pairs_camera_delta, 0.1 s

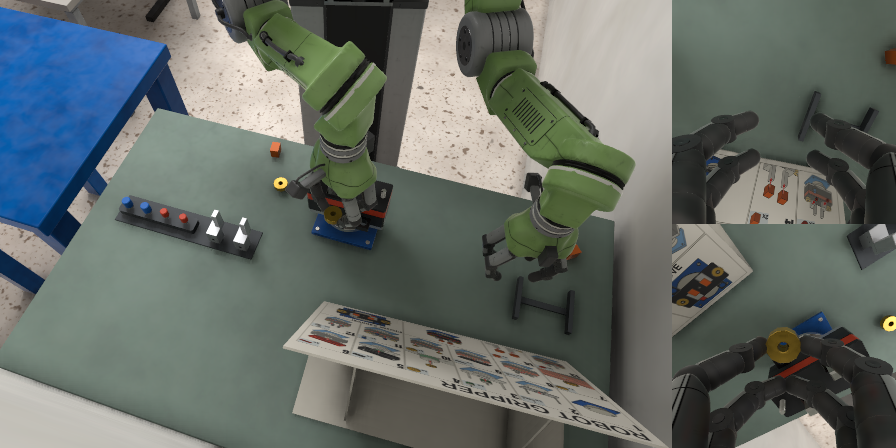R 9 -27 735, 0 49 87, -66 -65 37, 22, tips 18 -19 146, 18 19 146, -18 7 143, -18 -5 142. L 287 66 752, 0 48 88, 100 3 -2, 42, tips 18 29 146, 18 -29 147, -18 -29 146, -18 29 146. Base. Camera 1603, -1 -48 -88

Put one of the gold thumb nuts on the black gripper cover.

R: position x=+45 y=-30 z=+22 rotation rx=+0.9 ry=+5.3 rz=+9.1 grip=-15 thumb thumb_x=+0 thumb_y=+13 thumb_z=-5 index index_x=+0 index_y=-19 index_z=-7 middle middle_x=+0 middle_y=-6 middle_z=-3 ring ring_x=+0 ring_y=+5 ring_z=-2 | L: position x=+0 y=+0 z=+0 rotation rx=-0.1 ry=+0.0 rz=+0.0 grip=+1 thumb thumb_x=+0 thumb_y=+0 thumb_z=+0 index index_x=+0 index_y=+0 index_z=-1 middle middle_x=+0 middle_y=+0 middle_z=+0 ring ring_x=+0 ring_y=+0 ring_z=+0 | base forward=+0 left=+0 turn_left=+0.0
